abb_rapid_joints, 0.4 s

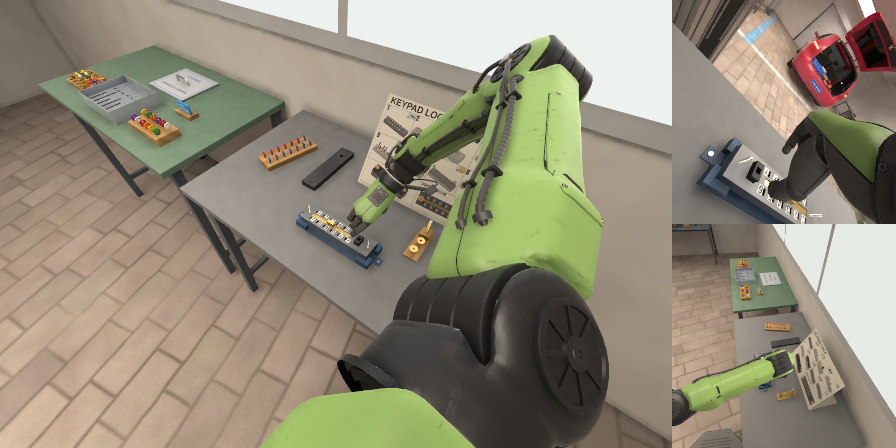R joints -58 108 85 48 20, 375 -429 112, 31 6 -95, -7 100 4, 28, tips 15 17 124, 15 76 125, 6 43 74, -10 40 66. Torso joints 803. Base. Head -46 52. Camera 102 -54 702, 43 -45 -78, -72 -70 0
MoveAbsJ [-58.1,107.8,85.0,48.0,19.9], vmax, fine, tool0;
g_MoveTo 28.0;
Set_thumb [15.3,16.7,124.2];
Set_index [15.0,76.0,125.3];
Set_middle [6.5,43.3,74.0];
Set_ring [-9.7,40.4,66.2];
Set_torso [802.8];
Set_base [0.0,0.0,0.0];
Set_head [-45.8,51.6];

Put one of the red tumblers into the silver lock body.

MoveAbsJ [-58.1,107.9,85.0,48.0,20.0], vmax, fine, tool0;
Set_thumb [15.1,16.8,124.3];
Set_index [15.7,76.7,125.6];
Set_middle [6.5,44.2,73.3];
Set_ring [-9.7,40.4,66.3];
Set_base [36.4,-0.1,-0.4];
